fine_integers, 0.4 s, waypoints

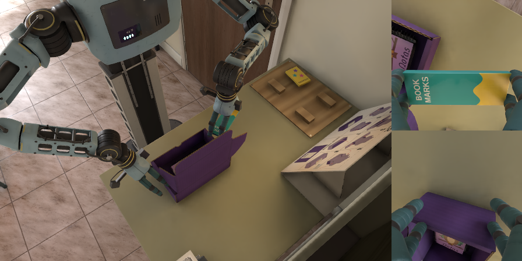R 394 -193 56, 29 30 -91, -94 -8 -33, 88, tips 19 -52 131, 19 52 131, -19 53 131, -19 -52 131. L 382 111 107, 0 1 -100, -39 92 1, 112, tips 19 74 126, 19 -73 127, -19 -73 127, -19 73 126. Base. Camera 819 -288 938, -47 30 -83, 59 80 -5
39442,-19252,5570,-20394,17769,-317,8764,1855,-5184,13088,1857,5199,13113,-1857,5258,13142,-1857,-5191,13114,38210,11056,10676,6290,-30745,-96,11170,1863,7353,12633,1857,-7326,12660,-1857,-7314,12661,-1857,7349,12630,0,0,0

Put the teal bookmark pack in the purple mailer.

39209,-19345,4736,-20690,18012,-74,8756,1856,-5172,13105,1857,5195,13119,-1857,5256,13151,-1857,-2788,13238,40034,-2491,10291,-2,-31453,42,11170,1863,6802,12845,1857,-6289,13095,-1857,-6234,13095,-1857,6242,13062,-2,-5,2
